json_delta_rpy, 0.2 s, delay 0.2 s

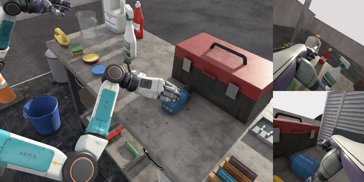R 665 -278 1002, 62 -11 -78, 37 -83 42, 93, tips 15 -10 122, 21 103 119, 4 105 123, -13 105 120, -28 101 99. L 555 295 1189, 69 -62 -38, -67 -74 -2, 93, tips 15 10 122, 21 -103 119, 4 -105 123, -13 -106 119, -28 -102 98. Camera 194 -696 1553, 47 59 -66, 78 -62 -1

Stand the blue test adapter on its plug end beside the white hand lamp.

{"right": {"position": {"x": 0.4, "y": -5.8, "z": -2.2}, "rotation": {"roll": 7.4, "pitch": -2.0, "yaw": -3.2}}}
